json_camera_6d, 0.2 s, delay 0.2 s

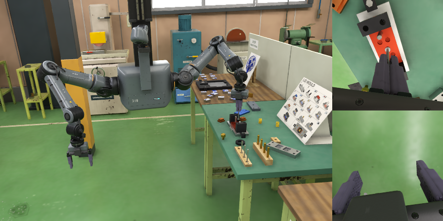R -456 290 1502, 4 93 36, -99 9 -12, 94. L 442 -9 1698, 4 93 36, 89 12 -43, 5. Base. Camera 1574, -4 -93 -36
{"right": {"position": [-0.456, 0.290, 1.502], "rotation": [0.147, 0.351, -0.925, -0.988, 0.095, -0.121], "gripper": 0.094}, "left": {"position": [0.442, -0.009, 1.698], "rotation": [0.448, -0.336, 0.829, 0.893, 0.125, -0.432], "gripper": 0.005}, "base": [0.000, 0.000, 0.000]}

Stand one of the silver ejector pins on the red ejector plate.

{"right": {"position": [-0.455, 0.290, 1.502], "rotation": [0.147, 0.351, -0.925, -0.988, 0.094, -0.122], "gripper": 0.094}, "left": {"position": [0.446, 0.009, 1.717], "rotation": [0.448, -0.340, 0.827, 0.893, 0.123, -0.433], "gripper": 0.000}, "base": [0.000, 0.000, 0.000]}
